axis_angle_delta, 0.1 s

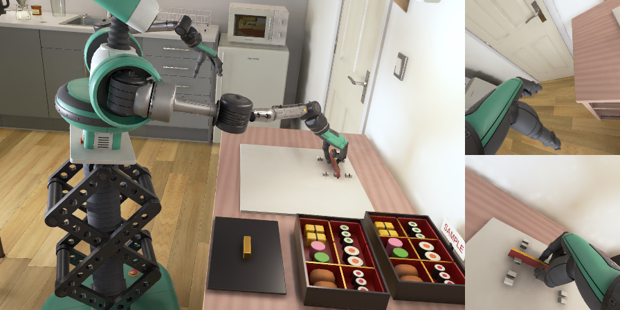R 754 -166 33, 9 7 -99, 90 -43 6, 4, tips 15 33 125, 15 60 126, 6 44 74, -10 40 66, -21 39 59. L 423 339 211, 0 0 -100, -98 -18 0, 96, tips 15 12 123, 21 -106 124, 4 -106 125, -13 -107 122, -28 -104 102. Base. Camera -73 -1354 689, 32 85 -43, 95 -32 7

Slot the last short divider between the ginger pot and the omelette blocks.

right position: 0.1 -0.1 0.0; rotation: -0.79 -0.54 -0.31 0.1; gripper: 0.2; thumb: 0.1 0.3 0.0; index: 0.0 -0.3 0.0; middle: 0.0 0.0 0.0; ring: 0.0 0.0 0.0; little: 0.0 0.0 0.0
left position: 0.0 0.0 0.0
base: 0.0 0.0 0.0
